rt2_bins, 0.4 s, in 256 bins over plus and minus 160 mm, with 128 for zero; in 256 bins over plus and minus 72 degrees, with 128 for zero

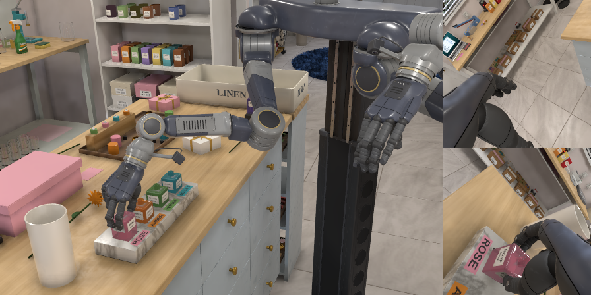R 631 -116 87, 12 -18 -98, 89 46 2, 41, tips 14 18 124, 24 74 125, 6 74 126, -10 43 56, -22 42 51. L 356 401 349, 0 0 -100, -100 0 0, 96, tips 15 12 123, 21 -106 124, 4 -106 125, -13 -107 122, -28 -104 102. Base. Camera 1103 858 737, -58 -71 -40, -77 64 -3

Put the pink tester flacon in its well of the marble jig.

0 128 128 117 128 128 128 187 129 128 129 128 128 128 129 127 127 128 128 128 128 128 128 128 128 128 128 128 128 0 128 128 128 128 128 128 128 128 128 128 128 128 128 128 128 128 128 128
